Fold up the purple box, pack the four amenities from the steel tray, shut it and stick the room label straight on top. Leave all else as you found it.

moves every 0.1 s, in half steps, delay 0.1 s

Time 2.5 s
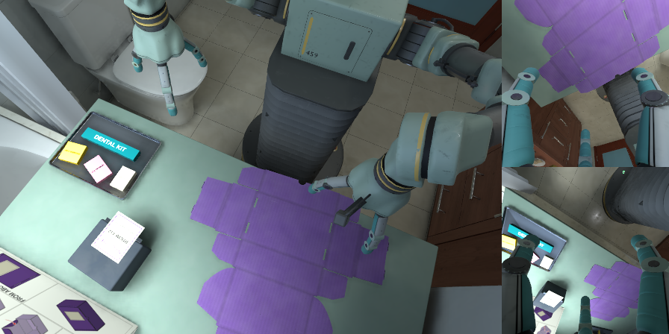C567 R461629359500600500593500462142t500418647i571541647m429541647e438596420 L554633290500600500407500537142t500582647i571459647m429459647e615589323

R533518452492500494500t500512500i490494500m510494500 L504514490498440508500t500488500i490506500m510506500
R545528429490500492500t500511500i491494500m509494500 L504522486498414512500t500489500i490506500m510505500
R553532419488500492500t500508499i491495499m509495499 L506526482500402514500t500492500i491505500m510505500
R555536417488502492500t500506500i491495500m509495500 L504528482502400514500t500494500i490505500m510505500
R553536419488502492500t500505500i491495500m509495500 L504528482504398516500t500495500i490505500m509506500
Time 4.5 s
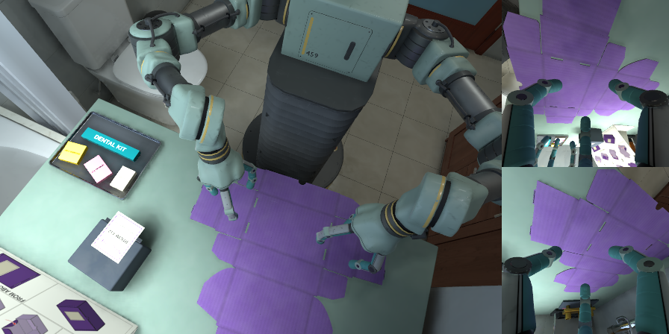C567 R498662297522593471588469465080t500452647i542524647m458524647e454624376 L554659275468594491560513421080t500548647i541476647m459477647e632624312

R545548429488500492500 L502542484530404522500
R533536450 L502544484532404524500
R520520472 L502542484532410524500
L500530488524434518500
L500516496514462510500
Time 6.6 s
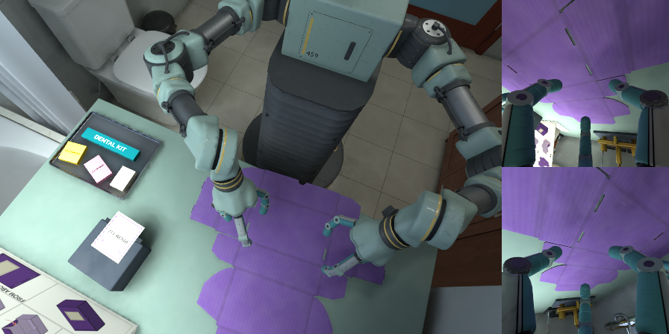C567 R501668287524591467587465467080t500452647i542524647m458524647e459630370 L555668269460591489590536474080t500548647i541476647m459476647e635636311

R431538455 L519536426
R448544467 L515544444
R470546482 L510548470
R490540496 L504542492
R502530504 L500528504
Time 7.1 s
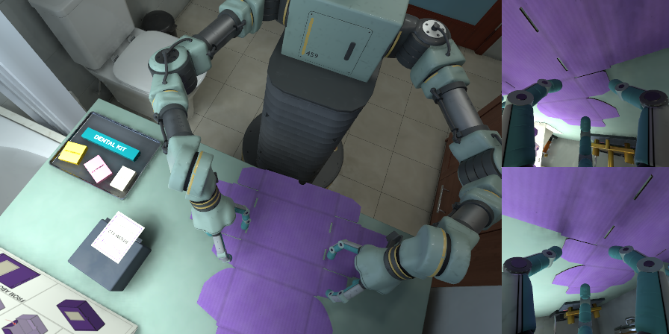C567 R492677281525591467587465467080t500452647i542524647m458524647e461635368 L557677259460591489590536474080t500548647i541476647m459476647e633640310

R508514510 L496514514
R514506518500502500500 L494504524
R511500538 L491500540500502500500
R503500560500504498500 L487498554500504500500
R493500576500506498500t500499500 L483498566
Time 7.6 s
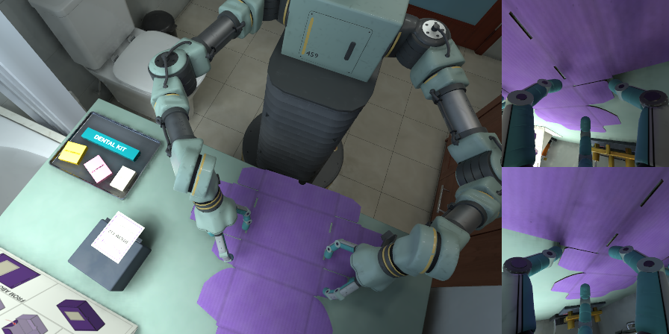C567 R493679285524591467587465466079t500453647i542524647m458524647e457636371 L556679263460591489590536474079t500548646i541476647m459476647e635642311

R489500584500506498500 L481498572500506500500
R487500584500506500500t500498500 L481498572
R487500584500506500500t500497500 L483498572500506500500t500501500
R489500584500506500500 L483498570500506502500
R489498584500506498500 L483498572500506502500
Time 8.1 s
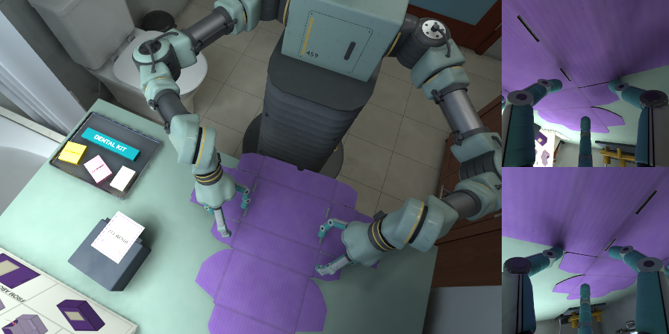C567 R491679300522591465586465462079t500453646i542524647m458524647e446638382 L553679277460591490589535470080t500548646i541476647m459476647e638643312

R489498584502506498500t500497500 L481498572502506502500
R489498580502506498500 L483498568502506500500
R491500560 L487500550
R495500536 L492500530
hold
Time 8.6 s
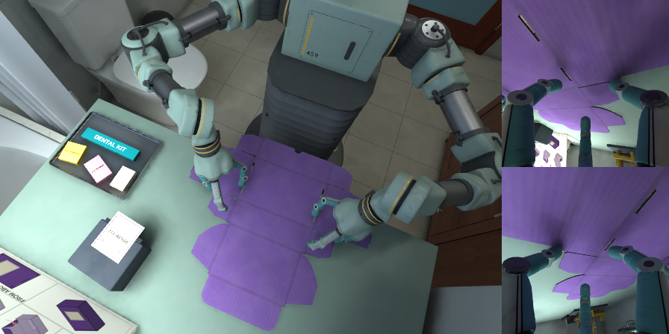C567 R489679313521591465584464459080t500452646i542524647m458524647e439639392 L550679288460591491588536467080t500548646i541476647m459476647e639645312

hold
Lt500500501
Rt500498501
R500496502t500503501i496498500m504498500 L500496502
R498476500t500505501 L502478498
R500456502500498502500t500505500i495498500m505498500 L500460496498504502500t500496500i497502500m503502500
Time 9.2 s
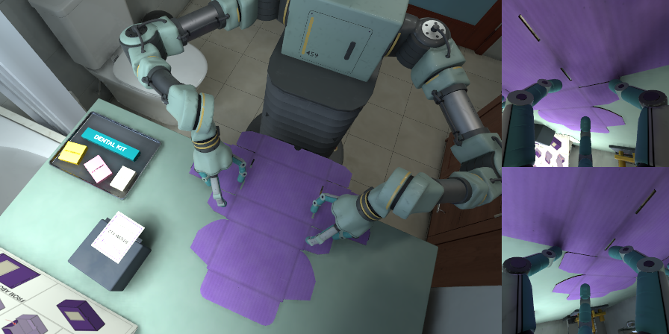C567 R489679314521591465584465459077t500453647i540523647m460523647e439639392 L550679288460591492588536467080t500548647i541476647m459476647e638644312

R524452532496492510500t500505500i495498500m505498500 L492456504494522510500t500493499i491505499m509505499
R557466569496484522500t500508498i490495498m510495498 L482466520488546518500t500482496i478513494m523513494
R587482599495476536500t500503500i498498500m502498500 L474482532482564524500t500499500i499501500m501500500
R604492609493472546500 L469488538480572528500i506496501m494496501
R619492600493468550500i503501501 L467494538478574530500
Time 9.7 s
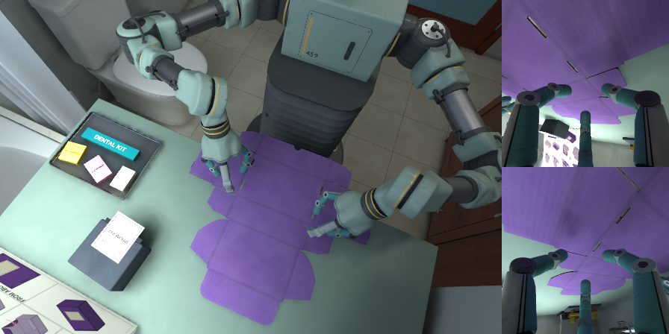C567 R499673326511593464592477469061t500461647i533519646m467519647e440631391 L546673291449586498571541442062t500541646i533481646m467481646e640645312

R629494588493466552500t500499500m499501500 L465494537478576530500i505497501
R639494570493466552500 L462500535478576530500
R645496556493464554500 L458502533480576530500
R651498546493464554500 L456510529480576530500
R651502538493466552500 L458516525480572528500
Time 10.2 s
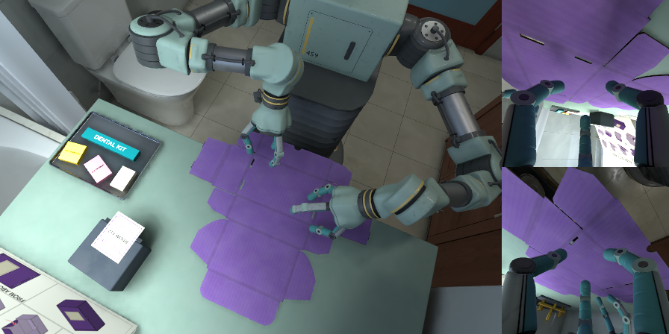C567 R525672339487590459599511492064t500460647i534520647m466520647e463615370 L538673298436575517525540412071t500543647i538478647m463478646e638651313

R644522528493472544500 L468528516484554522500
R628544518494478532500 L482536510
R590562509496486520500 L492536506
R548564499 L496530504
R512548486 L496524504
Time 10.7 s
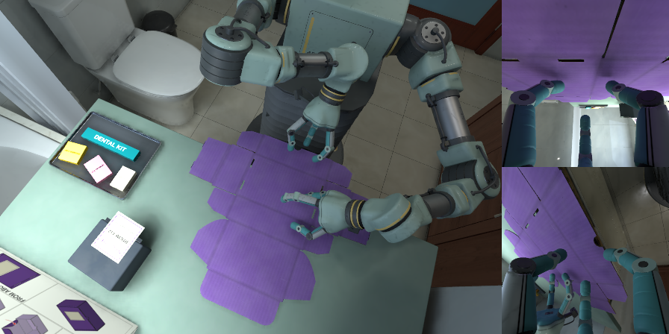C567 R547680341473584454594533505064t500460647i534520647m466520647e497611356 L534679300434570527499535406071t500543647i538478647m463478646e634656313

R492528472 L496522504t500501500
R481510462 Lt500502500
R481500460
R486494470 L498520506t500504501i503502501
R492486484
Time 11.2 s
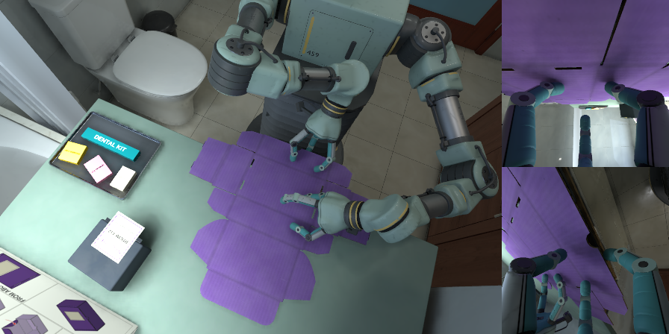C567 R545683336473584453594533505064t500460647i535520647m466520647e494614356 L534679300434570526499534406069t500541646i536476646m463478646e635657313

R494462492 Lt500505501i504503501
R496436494t500501500i498499500m501499500 Lt500506501i505504501
R492422484i498499500
R488420474t500504500i499500499m503498500 Lt500507502i506505501
R486434466t500506498i490495497m508496498 Li508504502
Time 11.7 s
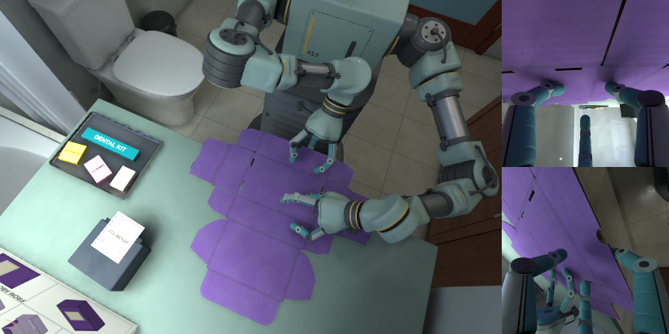C567 R544674333473584453594533505065t500461647i538522647m467519647e491607359 L534679300434570527498534406068t500543646i532477645m463478646e635657313

R483450462498500500500t500514496i479488493m517490494 Li511504502
R481466458496500500500t500520493i466481488m525485489 Li513503503
R479478454492500502500t500519493i464480486m523487489 Li514503503
R477488452492500504500t500512495i471484487m515491492 Li516503503
R479498452490500504500t500500501i486493494m501500501 Li517503502
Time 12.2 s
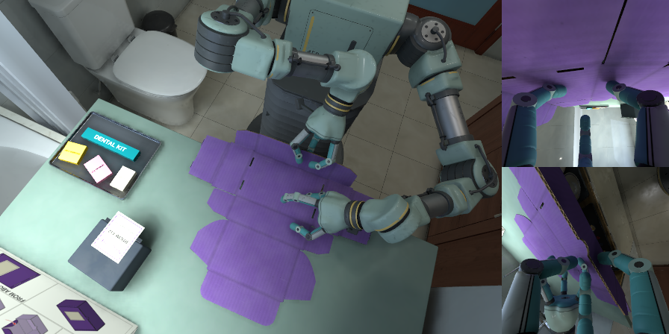C567 R541667326473583452594533505014t500484639i518510641m493504636e488604361 L534679300434570527498535406068t500543647i531477646m463478646e634656313

R477512444t500485508i510507506m479513511 Lt500506501i518503502
R473526442494500502500i517510510 Lt500507501i516503501
R477530454i523514512m485509507
Ri526516511
Ri529518510 Lt500507501i516502501
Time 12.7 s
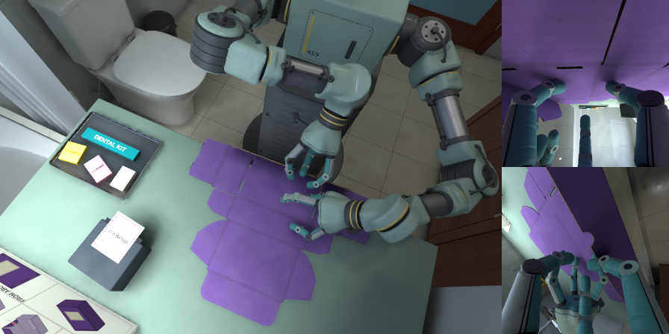C567 R537669316472581448594535503034t500471647i514508643m474515647e487606360 L534679300434570526499534406070t500543647i536479647m463478646e635657313

Ri529518507 Li517502501
R498510506500500500500i531519507 Lt500508501
Ri533520506 Li517502500
Ri534521505 Li518501500
Ri536522505
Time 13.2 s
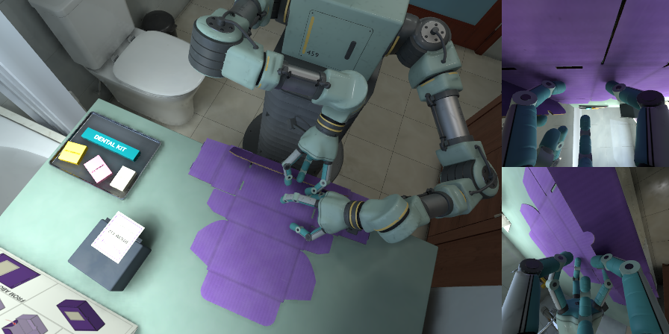C567 R536669314472580447594535503037t500470647i517509644m474515647e486606360 L534679300434570526499534406070t500543646i536479646m463478646e635657313

Ri538523504 Lt500509501i518501500
Ri539524504 Li519501500
Ri541525503
Ri542526502
Ri544527502 Lt500510501i520501500
Ri545527501
Ri545528501
Li521500501
R502518514 Lt500510501
hold
Lt500511501
Li522500500
Li522499500
R504516518
R513504540506500500500 Li523499500
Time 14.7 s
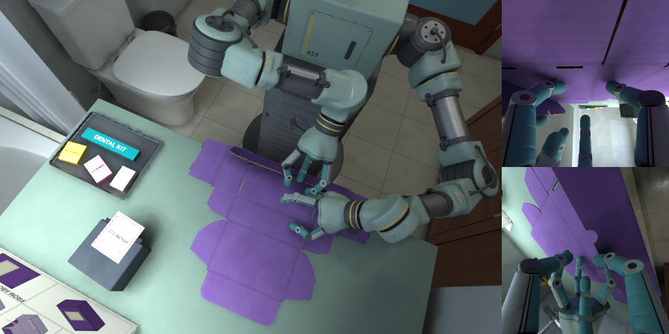C567 R536668314472580446594535502039t500470647i519511645m474515647e486606361 L534679300434570526499535406070t500543646i537479646m463478646e635657313

R523494566508500500500
R533498590514500498500
R537510597516500496500i545529502e522492496 Li524498500
R529514582516500496500 Lt500510501
R519506558
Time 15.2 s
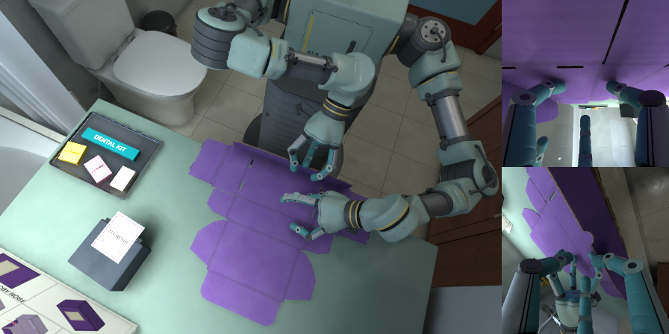C567 R541664326473583450594533504039t500470647i520510643m474515647e489602362 L534679301434570526499534406071t500544646i537480646m463478646e635657313

R508482532 Lt500508501i524496500
R508448522i514510498 Li524496500
R506442520i493496501 Lt500508501
R504460514i472482502
Ri469480500 Lt500508501
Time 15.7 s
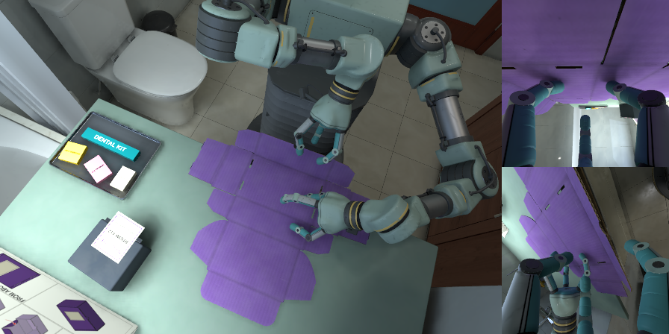C567 R544659333474584453595532505063t500470647i550531648m474515647e491597363 L534679300434570526499535406071t500544646i538478646m463478646e635657313

Ri476484498 Li524498500
hold
hold
hold
hold
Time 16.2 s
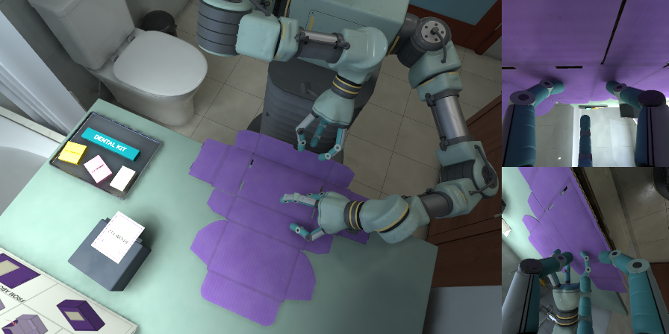C567 R544658333474584453595532505044t500470647i526515647m474515647e491596364 L534679300434570527499535406071t500544646i538478646m463478646e635656313

hold
R498500500 Li525499500
Lt500507501
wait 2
R504526528500498500500
R511552546
R506574532
R494574498 Lt500506502
R488556474
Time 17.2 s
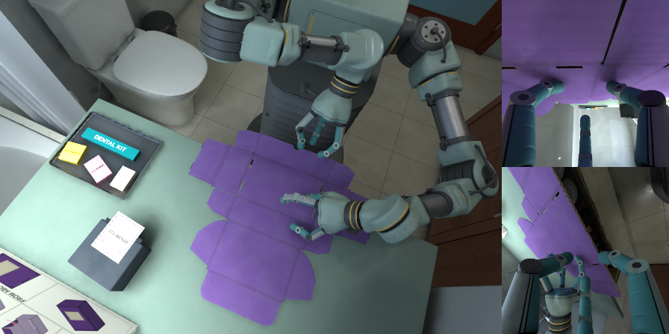C567 R545667337474584453594532506044t500470647i526515647m474515647e492602360 L534679300434570527499535406071t500544646i538478646m463478646e634656313

R484530468
R481498460498498500500
R477476448496498502500 Li525500500
R471472432492500504500 Lt500507501
R467480422490500504500
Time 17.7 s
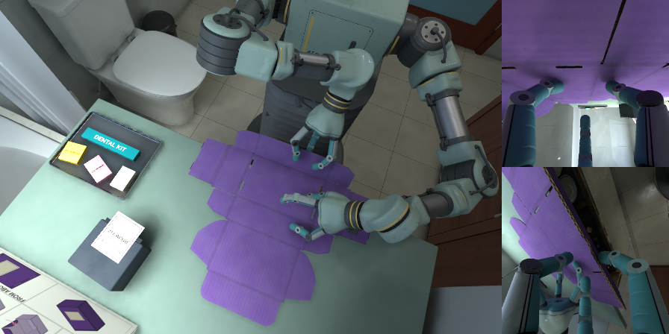C567 R541669328473584452594533506045t500470647i527516647m474515647e489604361 L534679300434570526500535406071t500543647i538478647m463478646e635656313

R467502420490500504500
R469520424i498499500 Lt500506500
R475524444i496498500
Ri494497499
Li526500500
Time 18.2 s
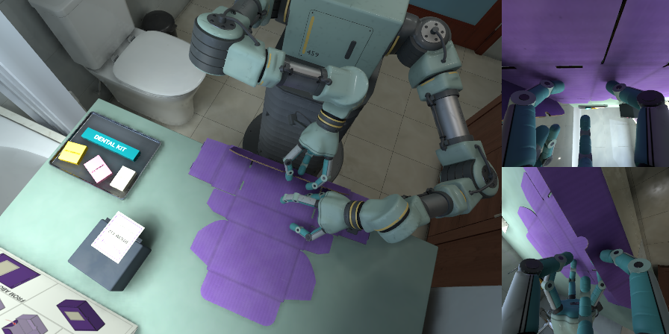C567 R537670316472582449594535505047t500470647i530517647m474515647e486606361 L534679300434570527499535406071t500544646i538478647m463478646e634656313

R494504490496500500500i492496499
Ri491495499
Ri490494498
Ri489494498 Lt500504501i526498500
Ri488493498
Ri487493498
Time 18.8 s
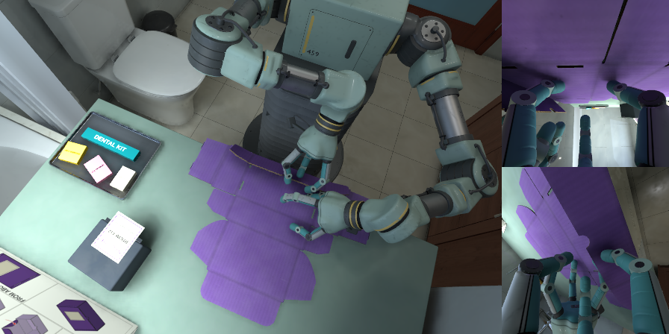C567 R537670316473582449594535505047t500470647i530517647m474515647e486607361 L534679300434570527499535406072t500544647i538479647m463478646e634656313

Ri487493498
R494504492i486493497 Lt500504500
Lt500503500i527498499
Ri487494497
hold
Ri492496499 Lt500503501i527498500
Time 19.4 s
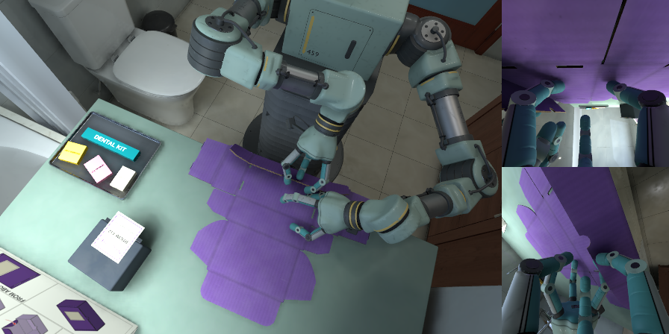C567 R536670316473582449594535505042t500470647i523514645m474515647e486607361 L534679300434570527499535406072t500544646i538478647m463478646e634656313

Ri493496500
Ri494497500
Li527497499
Ri495497500
Ri496498500
hold
Ri497498500
Ri497499500
Ri498499500
R498502498
R506490520498502500500i499500501
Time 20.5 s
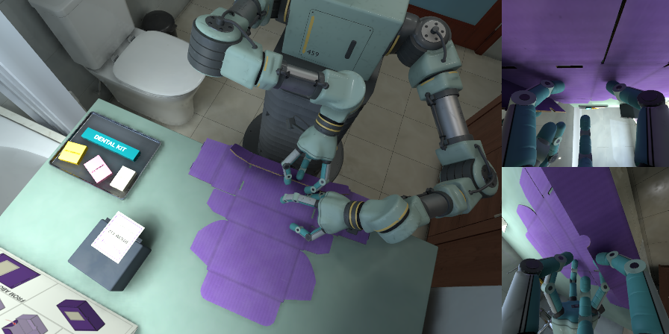C567 R536670316473581449594535505042t500470647i524514646m474515647e486607361 L534679300434570527499535406071t500544647i538478647m463478646e634656313

R517478548500502500500 Li528497499
R529480574506502498500i500500501
R533488590510500496500i502502501
R529490578510500496500i504502501
R521478556508500498500i503502500 Li528499499
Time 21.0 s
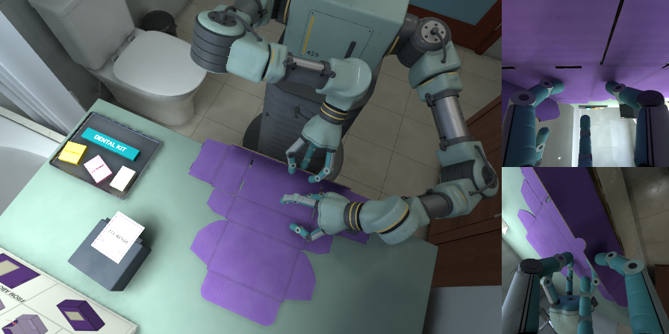C567 R541668327474583452594533505042t500470647i523514647m474515647e489603361 L534679300434570527499535406071t500543646i538477647m463478646e634656313

R513452538
R508434526
R506442518i501500500 Lt500505501
R502462510
hold
